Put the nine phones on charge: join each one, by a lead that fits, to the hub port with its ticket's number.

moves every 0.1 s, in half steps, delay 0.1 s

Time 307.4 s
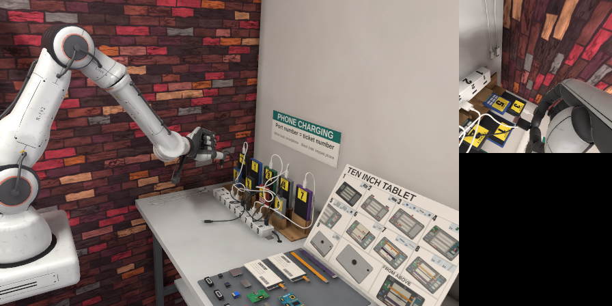C518 R497612580589528536462504592000t524557655i529575656m509564589r485561580l469559573e404510480

R505598537495494509500
R520580534496496505500
R531560527
R532540519
R520518509
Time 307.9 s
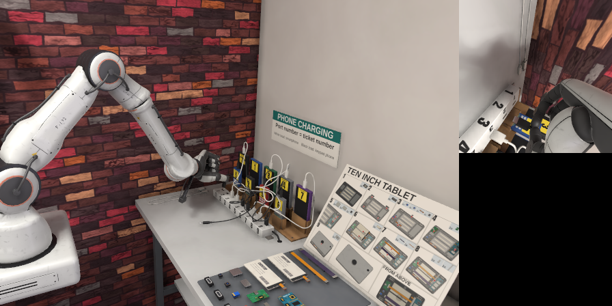C518 R501637590586535537459507591000t524557655i529575656m509564589r485561580l469559573e417525494

hold
R498494499
Rt501509495i498492496l500501499
Rt501506497i498495498
hold
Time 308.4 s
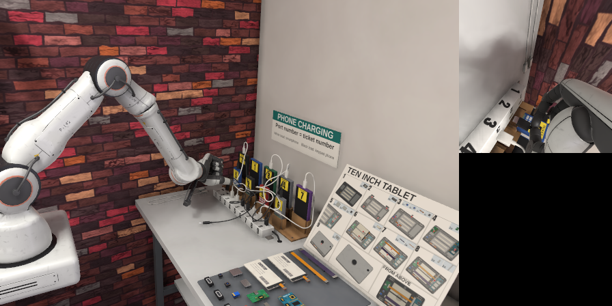C518 R504640591586535537458506591000t524557655i527575656m509564589r485561579l468560572e419528495

hold
R498504499513502494500
R498512499521502486500
R497516497514502488500t501507496i501495497
R499506497506500494500t501508496i501494497
